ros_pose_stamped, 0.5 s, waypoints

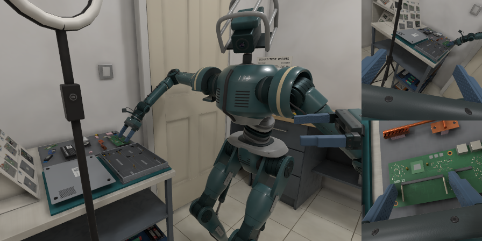R 427 -506 833, 67 2 -74, 4 -100 1, 84. L 307 372 1084, 51 -85 -15, -84 -53 11, 110. Base. Camera 790 569 1234, -56 -78 -27, -81 58 -2
right_pose: {position: {x: 0.4271, y: -0.5058, z: 0.8334}, orientation: {x: -0.933, y: -0.021, z: -0.359, w: 0.004}}
right_gripper: {position: 0.0844}
left_pose: {position: {x: 0.3070, y: 0.3719, z: 1.0845}, orientation: {x: 0.680, y: -0.335, z: 0.550, w: 0.352}}
left_gripper: {position: 0.1100}
base: {forward: 0.0000, left: 0.0000, turn_left: 0.000}

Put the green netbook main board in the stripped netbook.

right_pose: {position: {x: 0.4272, y: -0.5059, z: 0.8374}, orientation: {x: -0.933, y: -0.021, z: -0.359, w: 0.004}}
right_gripper: {position: 0.0620}
